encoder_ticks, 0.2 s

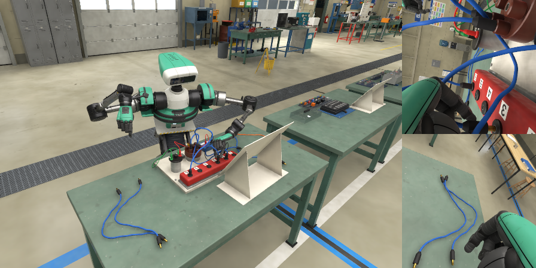R joints 81 76 -31 121 77 -100 44, 465 -324 284, 1 1 -100, 99 -14 1, 16, tips 15 25 124, 16 68 125, 6 44 74, -10 40 66, -21 39 60. L joints 84 73 -77 116 115 -30 -79, 539 138 120, 61 -25 -75, 7 96 -26, 2, tips 11 -36 125, 16 -60 127, 6 -45 63, -10 -44 56, -22 -42 51. Torso joints 178. Base. Camera 1649 -332 917, -83 27 -48, 29 96 4
2972,2912,1690,3419,2921,916,2543,16,15,25,124,16,68,125,6,44,74,-10,40,66,-21,39,60,3003,2876,1172,3371,3362,1707,1152,2,11,-36,125,16,-60,127,6,-45,63,-10,-44,56,-22,-42,51,178,0,0,2048

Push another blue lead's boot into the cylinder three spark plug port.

2973,2908,1688,3418,2918,913,2543,15,15,26,124,15,68,125,6,44,74,-10,40,66,-21,39,60,2984,2872,1185,3354,3406,1696,1096,0,16,-50,121,18,-42,121,6,-45,64,-10,-43,56,-22,-42,51,178,0,0,2048
